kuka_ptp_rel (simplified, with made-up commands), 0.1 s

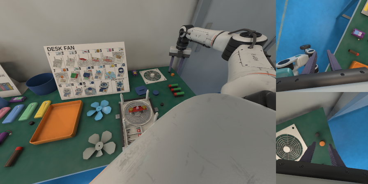R joints 110 77 -117 55 -82 87 -145, 403 -674 48, 0 0 -100, -85 -53 0, 50. L joints 107 80 -87 130 105 -103 -38, 316 327 135, 0 0 -100, 100 1 0, 40. Torso joints 275. Base. Head -42 46. Camera 130 -54 445, 52 -46 -72, -67 -74 0

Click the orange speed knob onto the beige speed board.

R: PTP_REL {A1 -1.19, A2 0.13, A3 -0.10, A4 0.31, A5 0.44, A6 -1.26, A7 0.13}
R: GRIP(37.8)
L: PTP_REL {A1 0.00, A2 0.09, A3 0.01, A4 0.03, A5 0.00, A6 0.01, A7 -0.06}
